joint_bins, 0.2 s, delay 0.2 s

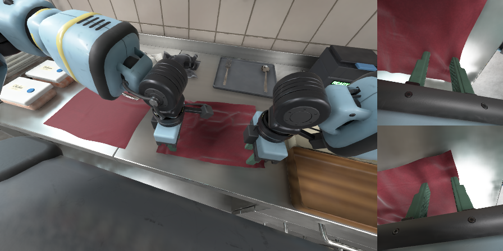R joints 116 33 -87 121 89 -92 -10, 402 -99 26, 0 1 -100, -99 -14 0, 36. L joints 140 34 -112 129 -83 72 7, 375 123 26, 1 0 -100, -99 -12 -1, 34. Torso joints 381. Base. Head 17 54. Camera 193 22 394, 56 17 -81, 30 -95 0

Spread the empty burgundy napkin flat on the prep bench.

127 128 127 128 126 129 128 84 126 127 127 128 125 127 129 79 128 128 128 128 128 128
